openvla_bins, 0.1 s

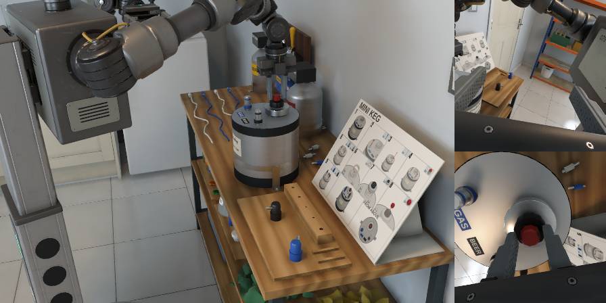R 153 -176 1594, 6 90 44, 98 -14 17, 33. L -234 -405 1603, 48 47 -74, -88 20 -44, 110. Camera 833, -5 -89 -45

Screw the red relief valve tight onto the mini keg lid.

129 129 128 128 126 127 63 128 128 128 128 128 128 255
